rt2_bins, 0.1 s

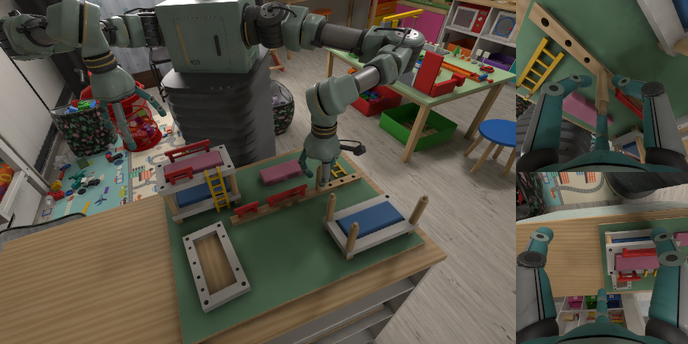R 448 -63 267, 0 0 -100, 0 100 0, 142, tips 0 -82 147, 71 41 147, -71 41 147. L 369 404 82, 0 0 -100, 94 34 0, 34, tips 0 25 147, 22 -13 146, -22 -13 147. Base. Camera 900 417 611, -68 -25 -69, -25 96 -10

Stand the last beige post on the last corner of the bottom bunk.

0 128 128 128 128 128 128 0 128 128 128 128 128 128 128 128 128 128 128 127 128 128 128 193 128 128 128 128 128 128 128 128 128 128 128 128
